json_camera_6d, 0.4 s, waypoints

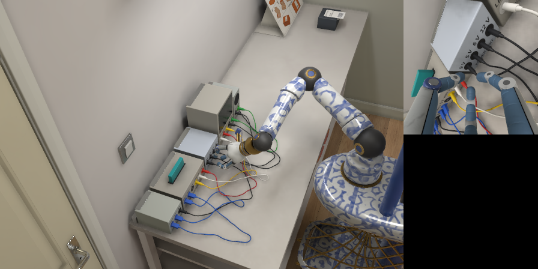R 77 104 1830, -61 30 73, 67 68 28, 25, tips 0 -21 147, 18 11 147, -18 10 147. Base. Camera 2287, -8 -70 -71
{"arm": {"position": [0.077, 0.104, 1.830], "rotation": [0.413, -0.665, 0.622, 0.672, 0.684, 0.285], "gripper": 0.025, "thumb": [0.000, -0.021, 0.147], "index": [0.018, 0.011, 0.147], "middle": [-0.018, 0.010, 0.147]}, "base": [0.000, 0.000, 0.000]}

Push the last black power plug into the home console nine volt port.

{"arm": {"position": [0.090, 0.093, 1.824], "rotation": [0.412, -0.667, 0.621, 0.673, 0.682, 0.286], "gripper": 0.018, "thumb": [0.000, -0.016, 0.147], "index": [0.015, 0.008, 0.147], "middle": [-0.014, 0.008, 0.147]}, "base": [0.000, 0.000, 0.000]}
